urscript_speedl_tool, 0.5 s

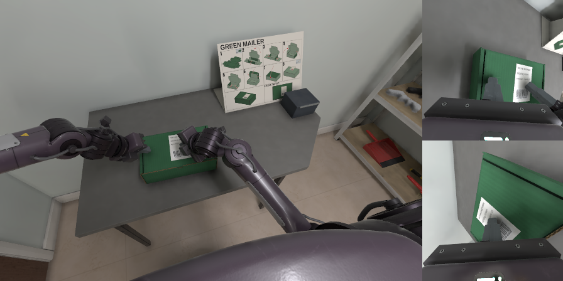R -101 559 405, -47 73 50, 50 69 -53, 0. L -231 558 383, 31 82 47, 87 -45 21, 0. Base. Head -17 53. Camera 650, 0 80 60, 100 0 0

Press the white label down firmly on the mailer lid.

speedl(in_tool([-0.080, -0.005, -0.031, 0.00, 0.00, 0.00]), a=5) # right
rq_move(255) # right
speedl(in_tool([0.001, -0.001, 0.001, 0.00, 0.00, 0.00]), a=5) # left
rq_move(253) # left
set_base([0.000, 0.000, 0.000])
set_head([0.00, 0.00])
